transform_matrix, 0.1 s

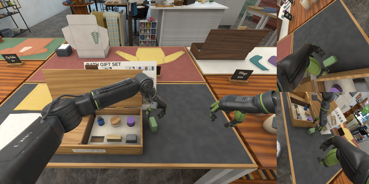R 381 -311 232, 1 1 -100, 71 70 1, 30, tips 15 24 124, 24 70 126, 6 69 125, -10 40 66, -21 39 59. L 497 -82 108, -6 21 -98, -24 95 22, 46, tips 15 -16 124, 24 -77 125, 6 -77 125, -10 -40 66, -22 -39 59. Base. Head 0 43. Camera 106 -3 638, 73 0 -68, 0 -100 0
right matrix: -0.704 0.710 0.009 0.381 0.710 0.704 0.007 -0.311 -0.002 0.011 -1.000 0.232; gripper: 0.030; thumb: 0.015 0.024 0.124; index: 0.024 0.070 0.126; middle: 0.006 0.069 0.125; ring: -0.010 0.040 0.066; little: -0.021 0.039 0.059
left matrix: -0.969 -0.241 -0.058 0.497 -0.248 0.945 0.213 -0.082 0.004 0.221 -0.975 0.108; gripper: 0.046; thumb: 0.015 -0.016 0.124; index: 0.024 -0.077 0.125; middle: 0.006 -0.077 0.125; ring: -0.010 -0.040 0.066; little: -0.022 -0.039 0.059
base: 0.000 0.000 0.000
head: 0.000 0.750

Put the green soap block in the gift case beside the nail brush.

right matrix: -0.704 0.710 0.009 0.381 0.710 0.704 0.006 -0.311 -0.002 0.010 -1.000 0.232; gripper: 0.031; thumb: 0.015 0.023 0.125; little: -0.021 0.040 0.059
left matrix: -0.969 -0.242 -0.059 0.497 -0.249 0.945 0.213 -0.081 0.004 0.221 -0.975 0.094; gripper: 0.053; thumb: 0.015 -0.013 0.124; index: 0.024 -0.080 0.125; middle: 0.006 -0.081 0.125; little: -0.021 -0.039 0.058
